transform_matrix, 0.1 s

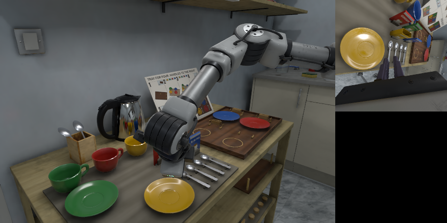R 466 483 129, 52 -46 -72, 54 -48 69, 13. Base. Camera 30 752 461, 83 -44 -34, -47 -88 -1
matrix: 0.666 0.537 0.517 0.466 0.746 -0.482 -0.460 0.483 0.002 0.692 -0.722 0.129; gripper: 0.013
base: 0.000 0.000 0.000

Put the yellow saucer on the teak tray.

matrix: 0.613 0.569 0.548 0.432 0.790 -0.447 -0.420 0.525 0.006 0.690 -0.723 0.109
